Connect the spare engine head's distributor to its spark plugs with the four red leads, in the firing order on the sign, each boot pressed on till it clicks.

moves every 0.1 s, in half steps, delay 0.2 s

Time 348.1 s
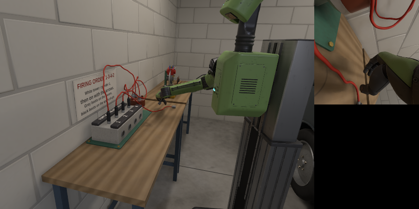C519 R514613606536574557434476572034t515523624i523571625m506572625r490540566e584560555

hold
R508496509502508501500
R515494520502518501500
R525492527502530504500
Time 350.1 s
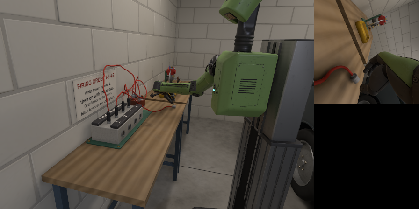C519 R534613610561579502519483597034t515523624i523571625m506572625r490540566e565570549

hold
R503510510499498502500
R504522518
R502532520499498504500
R502534517498498506500
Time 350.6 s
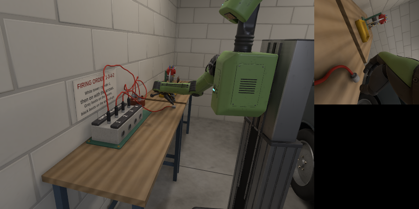C519 R535614611561579502519484597034t515523624i523571625m506572625r490540566e565570549

R501532508499498504500
R500530503499498504500
R502524501
R499516502500498503500
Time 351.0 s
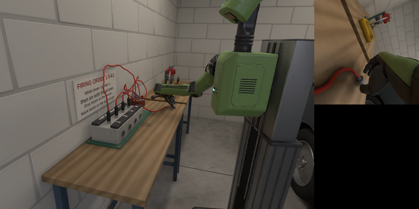C519 R535621614558581501518486597034t515523624i523571625m506572625r490540566e564572548

R500508500
hold
hold
Rt502503500i500497500m500497500
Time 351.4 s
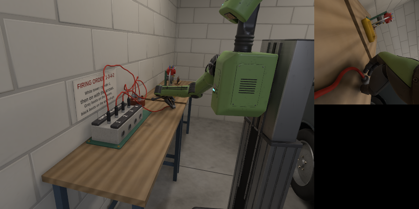C519 R535623614557582502517486597033t514523624i523571625m506572625r490540566e564572548

Rt502504500i500496500m500496500
Ri500496500m500496500
Rt502504500i500496500m500496500
Rt502504500i500496500m500496500
Ri500496500m500496500
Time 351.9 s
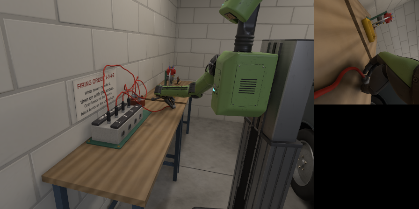C519 R535623614557582502517486597028t513525624i523568625m506568625r490540566e564572548

Rt502504500i500496500m500496500
Rt501499500i500495500m500501500
Ri500495500m500501500
Ri500494500
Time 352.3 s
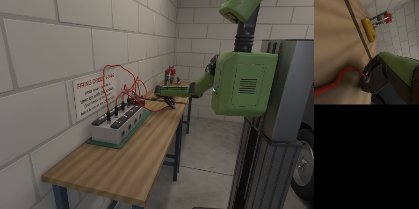C519 R535623614557582502517486597022t514528624i523565625m506564625r490540566e564572548

Ri500493499
Ri500492499
Ri500494499
Rt502511498i499493498m500495499r500500499
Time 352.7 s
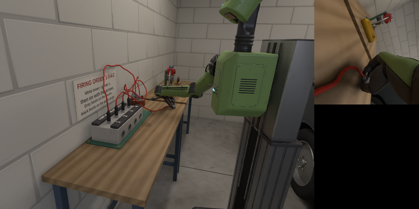C519 R535623614557582502517485597022t514526624i524561626m506565625r490540566e564572548

Rt503522494i498489495m499490496r500500497
Rt504529490i497484494m499487495
Rt503526490i497483493r500500497
Rt503525491i497482494m500488495r500500497
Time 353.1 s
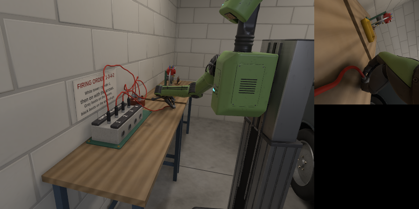C519 R535623614557582502517485597018t515529624i524561626m506563625r490540565e564572548

Rt502525491i497482493
Rr500500497
Rr500501497
hold
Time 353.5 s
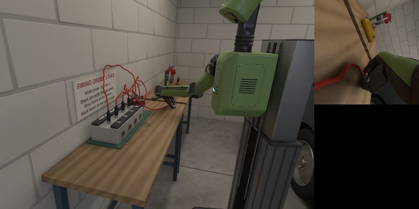C519 R535623614557582502517485597016t515531624i524560626m506563625r490540561e564572548

R498502499r500501497
R498486499500500497500
R498464499502498494500
R498438499507492491500t502522492i497486494m500489495r500501499
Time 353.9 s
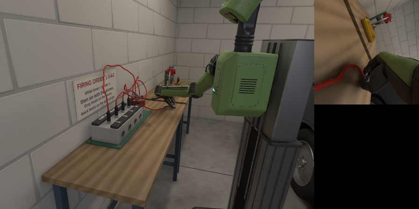C519 R535623614557582502517485597015t515530624i524559626m506563625r490541557e564572548

R497426495510484487500t502517495i497488496m500492497
R495424491510478485500r500502499
R491432488509474482500t502518494
R491442485508472481500
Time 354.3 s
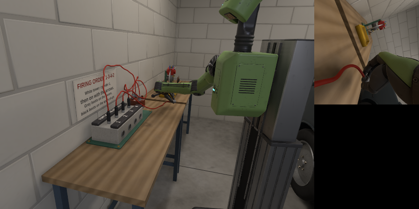C519 R534608614563577513506478597016t514530624i524559626m506563625r490543556e569567551

R491452483506472482500
R490464480505476484500
R490474480504480488500
R492482484503484490500
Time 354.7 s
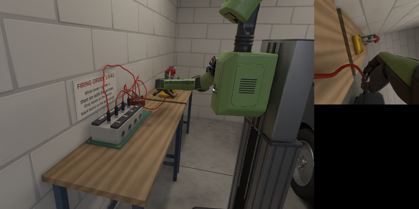C519 R533598611568567530484474595016t514530624i524559626m506563625r490544555e575561555

R494486488502488491500
R496492492
hold
R500500500500500500500
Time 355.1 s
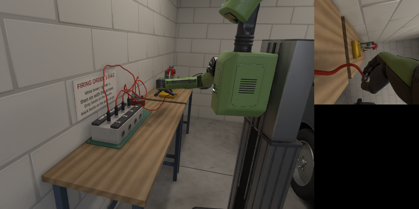C519 R532595608568563537474474593016t514530624i524559626m506563625r490544555e578559556

hold
B499500500
B491500500
B476500500
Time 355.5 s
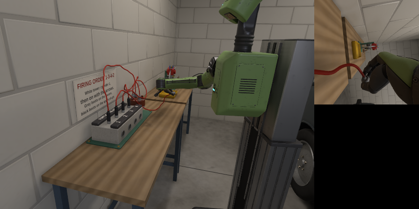C519 R532595608568563537474474593016t514530624i524559626m506563625r490544555e578559556

B460500500
B449500499
B447500499
Rt503519494i498489496m499490496 B454500499
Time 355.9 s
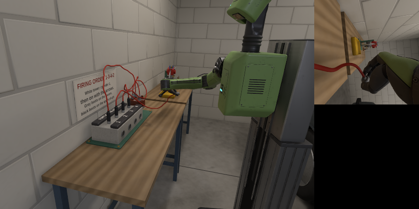C519 R546595607568563537474474593014t514531624i523557625m506563625r490544555e592559555

B468500500
B484500500
hold
hold
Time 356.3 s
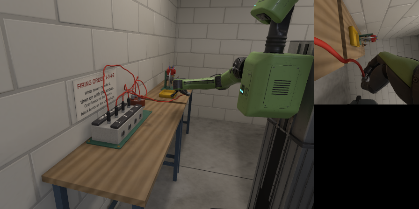C519 R561595606568563537474474593013t515531624i523555625m506562625r490544555e606559554

hold
hold
hold
hold
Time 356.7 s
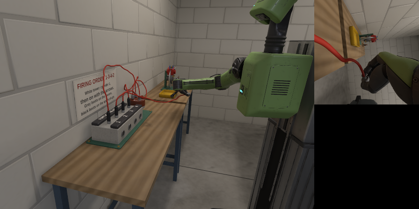C519 R560595607568563537474474593013t515531624i523555625m506562625r490544555e606559554

hold
hold
hold
R500498497
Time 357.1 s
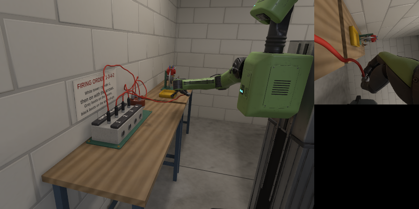C519 R560595607568563537474474593013t515531624i523555625m506562625r490544555e606559554

R495492491502492497500
R489486481502484494500
R482480468505474491500
R473476456503468490500
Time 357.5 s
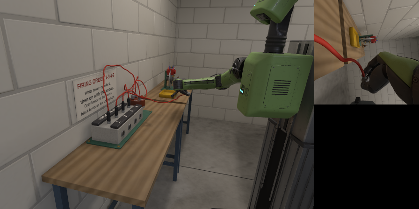C519 R559593605568561541468473591013t515531624i523555625m506562625r490544555e607558554

R465476444503464492500
R460480438500464497500
R454482433498464506500
R449484432496466515500
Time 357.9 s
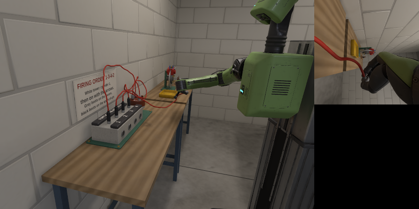C519 R552589595558557558446473580013t516531624i523555625m506562625r490544555e610552556

R447484438493472525500
R447486448491482531500
R447486461490488535500
R448486472489494537500
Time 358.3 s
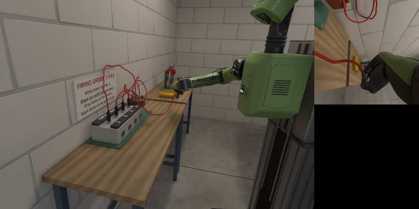C519 R542586584539565566435468569013t516531624i523555625m506562625r490544555e610550557

R451486482487496539500
R453486486487498539500
R453486491487500539500
R452486493486502537500
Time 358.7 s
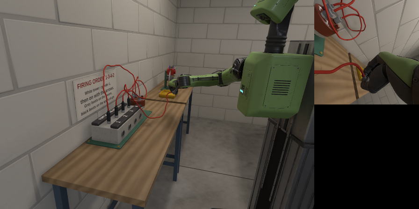C519 R530583578514578560444456570013t516531624i523555625m506562625r490544555e608555555

R454486494486502537500
R454486497486502537500
R457486499486504537500
R456486501486504537500
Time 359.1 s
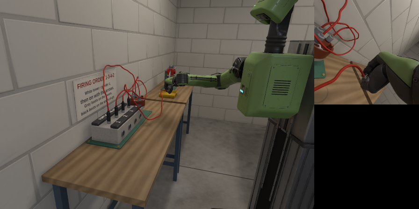C519 R520581576496585553456451575013t516531624i523555625m506562625r490544555e605558554

R456488501484504536500
R455488503484502536500
R456490504484502536500
R458490505484502536500
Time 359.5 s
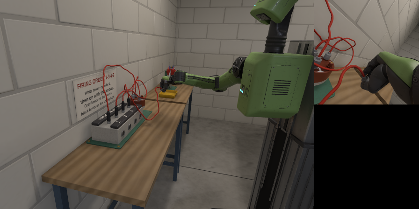C519 R510579576475586544471450582013t515531624i523555625m506562625r490544555e602562552

R458492505483504535500
R458492505482504536500
R457494507480502535500
R458496508481502534500
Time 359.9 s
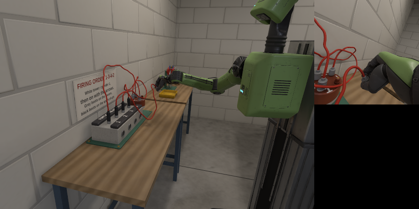C519 R499576577452581533487456589013t515531624i523555625m506562625r490544555e598567550

R458498508481502534500
R457500509478502534500
R456506511477502533500
R457510512478502531500
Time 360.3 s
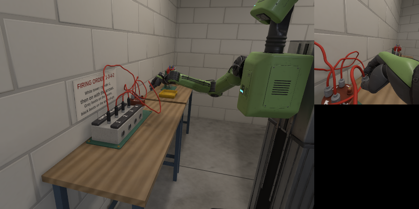C519 R491576578436573524496465594013t515531624i523555625m506562625r490544555e595569548

R460516512479502527500
R463522512483500522500
R465526508486498514500
R472528506490498510500
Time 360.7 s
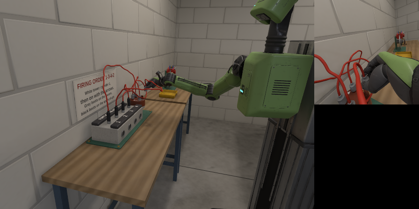C519 R481578580422561515504481598013t515531624i523555625m506562625r490544555e590574544

R483518502
hold
hold
hold
